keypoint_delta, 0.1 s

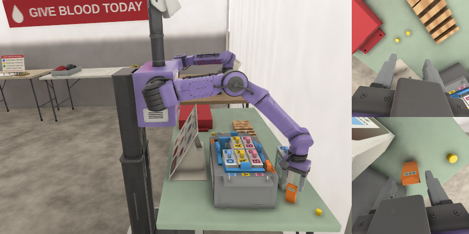R 450 635 816, -1 100 0, 70 0 -71, 58. L 307 408 1479, 0 100 0, 59 0 -81, 54. Base. Camera 724, -2 36 93, 100 5 0

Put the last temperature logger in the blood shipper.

R500508500500500500500500500 L500500500 B500500500
